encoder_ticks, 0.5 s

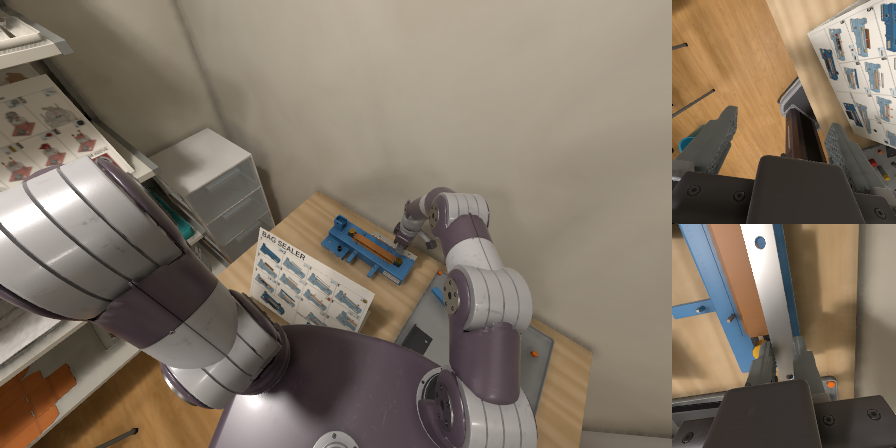R joints -9 56 25 63 -1 36 -55, 538 -117 120, 0 -1 -100, 90 -44 0, 21. L joints 63 -16 26 121 0 49 -35, 172 412 390, 0 1 -100, 48 -88 0, 94. Torso joints 799. Base. Camera 15 19 907, 59 13 -80, 22 -97 0
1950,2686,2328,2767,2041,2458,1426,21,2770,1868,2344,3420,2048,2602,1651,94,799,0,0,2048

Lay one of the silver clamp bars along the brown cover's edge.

1945,2691,2326,2762,2047,2457,1426,0,2770,1869,2344,3420,2048,2603,1651,94,799,0,1,2048
